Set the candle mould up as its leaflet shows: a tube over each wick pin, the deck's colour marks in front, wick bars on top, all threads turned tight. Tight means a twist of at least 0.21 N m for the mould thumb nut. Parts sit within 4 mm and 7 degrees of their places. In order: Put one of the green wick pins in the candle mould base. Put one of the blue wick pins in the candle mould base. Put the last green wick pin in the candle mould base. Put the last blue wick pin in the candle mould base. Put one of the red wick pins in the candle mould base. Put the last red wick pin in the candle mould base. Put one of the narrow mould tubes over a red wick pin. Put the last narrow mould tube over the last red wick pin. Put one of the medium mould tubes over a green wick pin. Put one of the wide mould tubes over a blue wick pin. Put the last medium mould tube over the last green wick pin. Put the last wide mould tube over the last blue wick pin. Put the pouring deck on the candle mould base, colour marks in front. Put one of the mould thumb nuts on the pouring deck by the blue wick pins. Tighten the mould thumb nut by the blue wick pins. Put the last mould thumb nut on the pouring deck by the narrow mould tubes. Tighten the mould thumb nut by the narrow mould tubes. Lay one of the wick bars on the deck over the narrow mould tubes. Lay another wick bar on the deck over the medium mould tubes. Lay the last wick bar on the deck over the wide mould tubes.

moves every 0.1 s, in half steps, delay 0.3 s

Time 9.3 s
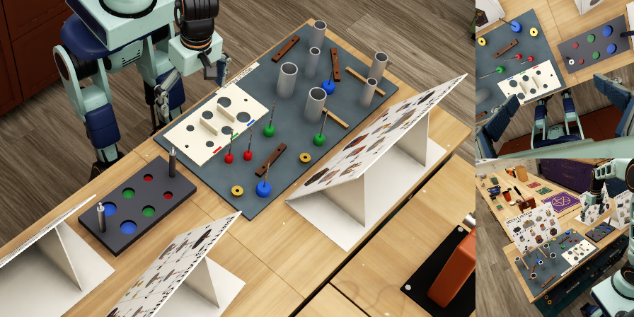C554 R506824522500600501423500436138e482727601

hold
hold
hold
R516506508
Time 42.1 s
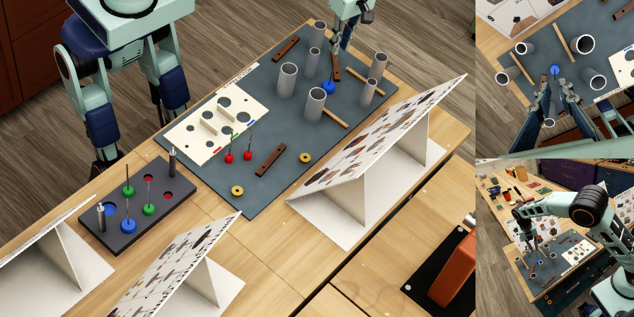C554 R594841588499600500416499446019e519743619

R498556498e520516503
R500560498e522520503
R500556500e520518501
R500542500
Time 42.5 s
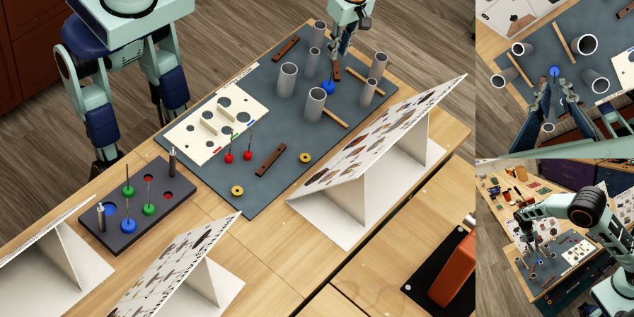C554 R594849587499600500416499446019e521744619

R500526500
R498516500
hold
hold
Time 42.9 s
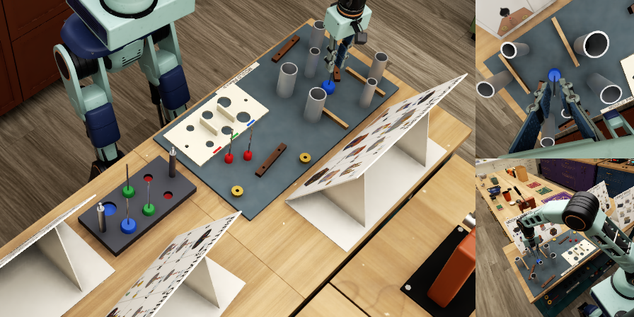C554 R594859587499600500416499446019e524748619

hold
R502500500502500500481
hold
R500500500
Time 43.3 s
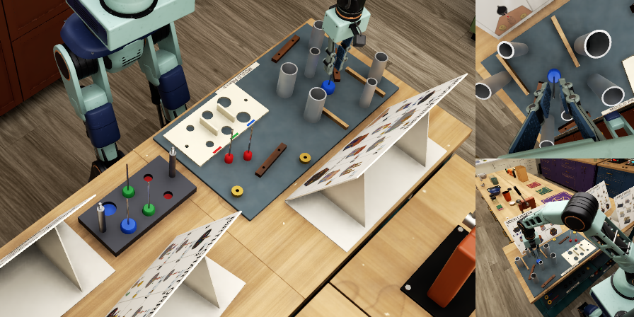C554 R594859587499600500416499446019e524748619

hold
hold
hold
R500488498
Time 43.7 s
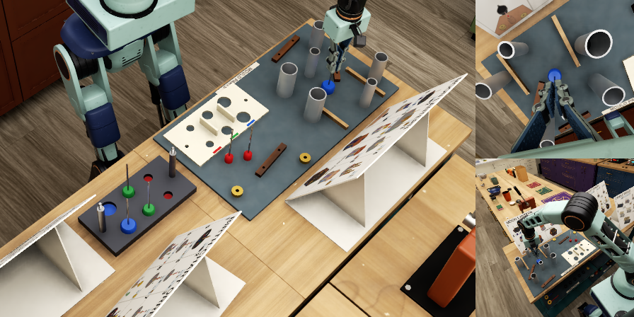C554 R594859587499600501416500446003e525748619

R500466498
R500452500
R500452502
R500466502
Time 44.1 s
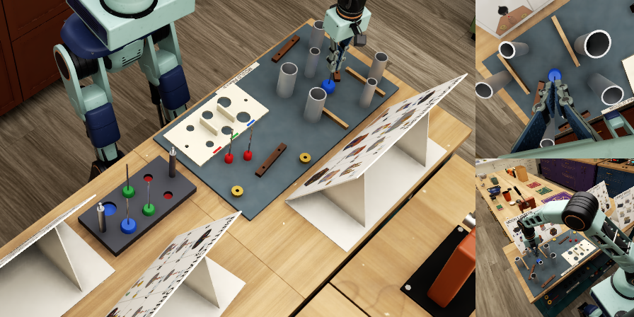C554 R594856587499600501416500446003e523747619

R500484500
hold
hold
R488480492
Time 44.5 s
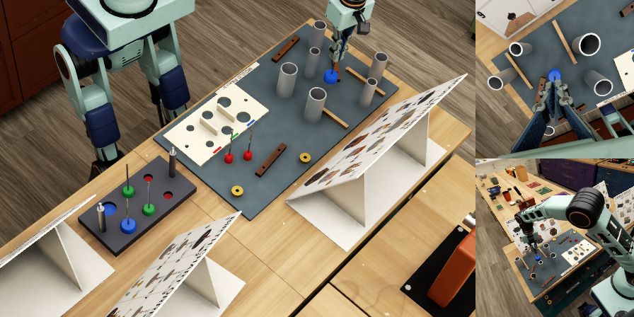C554 R594849587499600501416500446003e521744619

R477458481
R461436469
R451426461
R439428454
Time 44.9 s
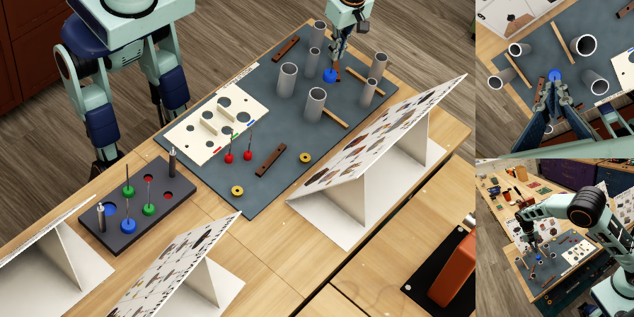C554 R591844585500600501416500446003e518742619

R431440448498500502500
R424460440
R418472434
R414482432
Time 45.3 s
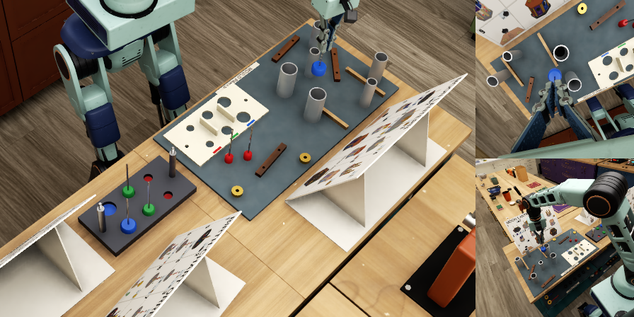C554 R579830575500600501416500446003e506734616

R414486434
R414486434e462486491
R414486434e468488493
R414488434
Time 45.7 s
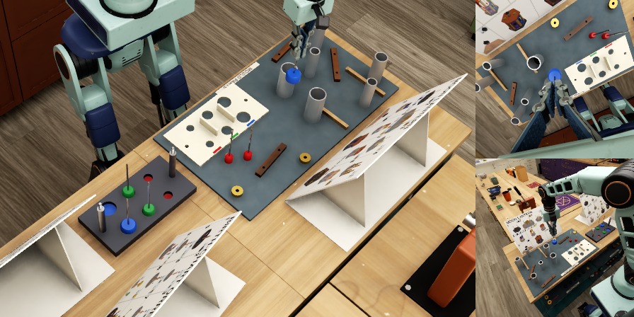C554 R560825561500600500416500446003e495729612

R414488432
R412486431
R412486431
R414488434
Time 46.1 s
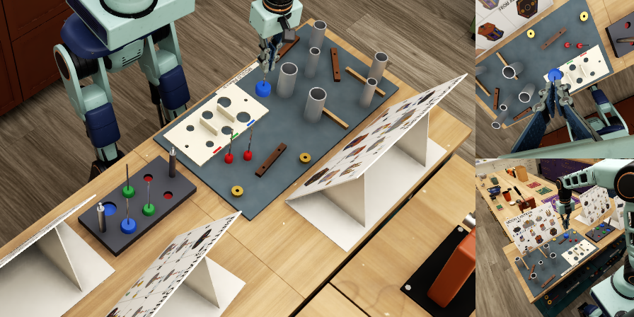C554 R542822546500600501416500446003e488727610

R414490434
R414492434
R414494434
R412496431
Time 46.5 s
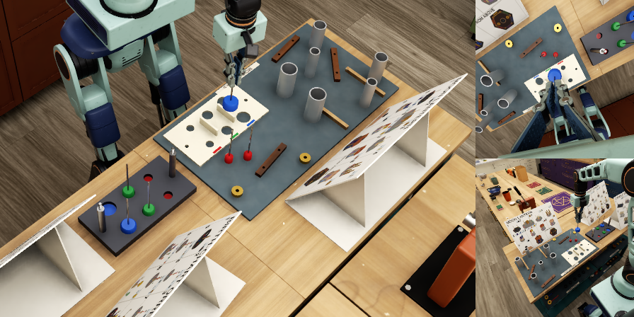C554 R522820532500600501416501446003e484726606

R412496431
R412494431e509514462
R414494434
R414496436498500502500
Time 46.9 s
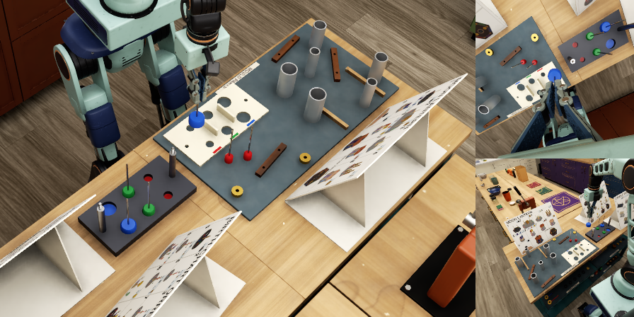C554 R503818517500600501416501446003e484728599

R412498433
R414504434
R416512436
R426534444
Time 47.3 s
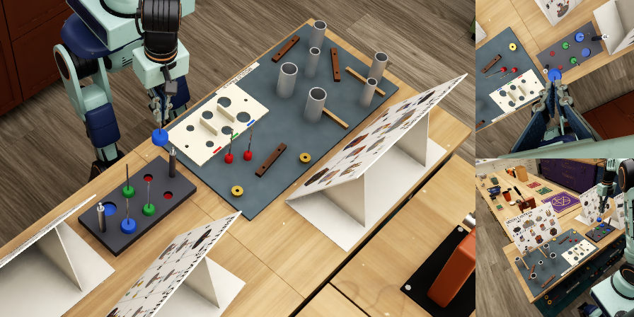C554 R485817502500600501416501446003e485732588

R437560452
R457584465
R471598475e507532456
R478600485e511532462
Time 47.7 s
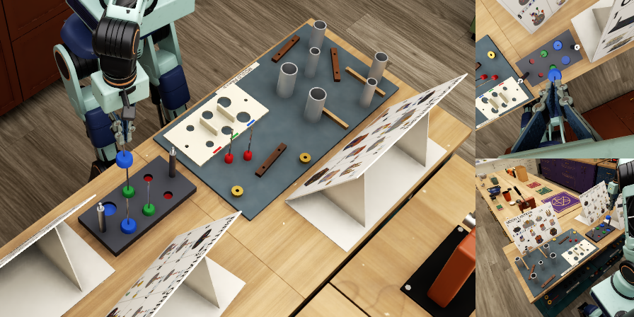C554 R468824490500600501416501446003e483739574

R484592490
R486574492
R492550494
R496526498
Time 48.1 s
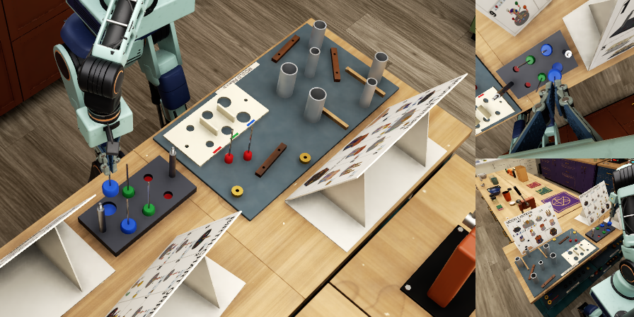C554 R463846486500600501416500446003e484746565

hold
R500500500
hold
R502502500
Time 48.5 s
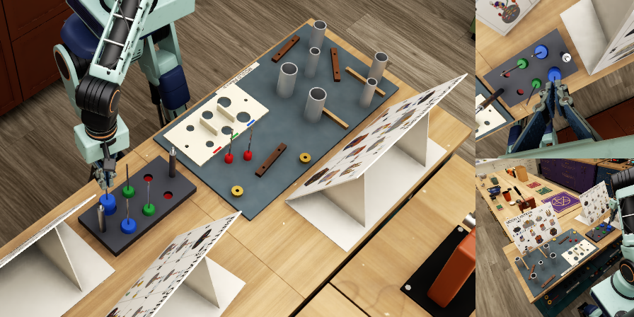C554 R462853485500600500416500446003e484748562

R502512500
R500522500
R500522500
R500516500
R500514500
